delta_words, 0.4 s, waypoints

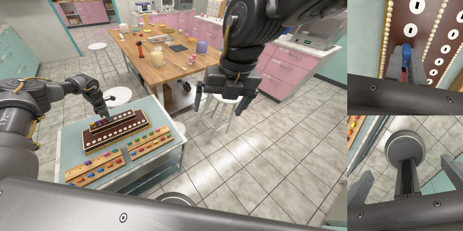R 130 251 235, 0 100 0, 99 0 -13, 110. L -447 626 501, 0 100 0, 50 0 -86, 11. Camera 750, 0 77 64, 100 0 0

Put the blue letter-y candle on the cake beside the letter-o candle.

R right 0 tipaway 0 L down 1 tipaway 0 open 18
